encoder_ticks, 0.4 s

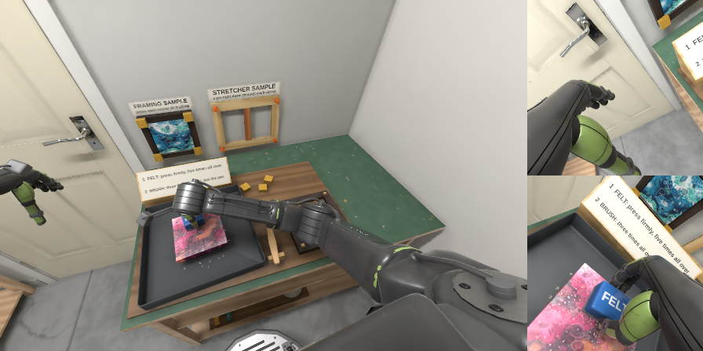R joints 50 6 -64 90 18 -86 56, 507 58 891, -1 1 -100, 99 16 -1, 39, tips 16 18 124, 23 72 125, 5 72 125, -10 43 56, -22 42 51. L joints 59 54 -42 82 57 -72 17, 597 388 1010, 0 0 -100, -100 0 0, 96, tips 15 12 123, 21 -106 124, 4 -106 125, -13 -107 122, -28 -104 102. Torso joints 457. Base. Camera 97 -27 1429, 66 -25 -70, -35 -94 0
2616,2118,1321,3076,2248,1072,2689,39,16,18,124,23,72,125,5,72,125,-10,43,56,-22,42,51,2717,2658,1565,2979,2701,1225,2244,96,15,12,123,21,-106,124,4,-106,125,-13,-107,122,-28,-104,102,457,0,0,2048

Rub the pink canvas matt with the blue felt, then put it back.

2630,2031,1310,2972,2222,1091,2695,23,19,57,111,22,53,120,5,54,119,-11,43,55,-22,42,51,2717,2660,1566,2983,2702,1224,2246,96,15,12,123,21,-106,124,4,-106,125,-13,-107,122,-28,-104,102,457,0,0,2048
